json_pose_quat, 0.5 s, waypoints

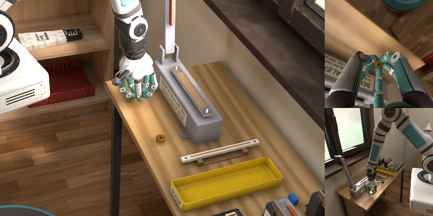R 493 -29 40, 13 -3 -99, 55 84 5, 21, tips 0 -18 145, 17 -5 145, 11 15 145, -11 15 146, -18 -6 146. Base. Camera -294 -1063 1051, 50 59 -63, 80 -60 7
{"arm": {"position": [0.493, -0.029, 0.040], "rotation": [0.068, 0.286, 0.956, 0.007], "gripper": 0.021, "thumb": [0.000, -0.018, 0.145], "index": [0.017, -0.005, 0.145], "middle": [0.011, 0.015, 0.145], "ring": [-0.011, 0.015, 0.146], "little": [-0.018, -0.006, 0.146]}, "base": [0.000, 0.000, 0.000]}

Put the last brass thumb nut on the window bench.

{"arm": {"position": [0.493, -0.030, 0.019], "rotation": [0.070, 0.291, 0.954, 0.006], "gripper": 0.023, "thumb": [0.000, -0.019, 0.145], "index": [0.018, -0.005, 0.145], "middle": [0.011, 0.016, 0.145], "ring": [-0.011, 0.016, 0.146], "little": [-0.019, -0.006, 0.146]}}
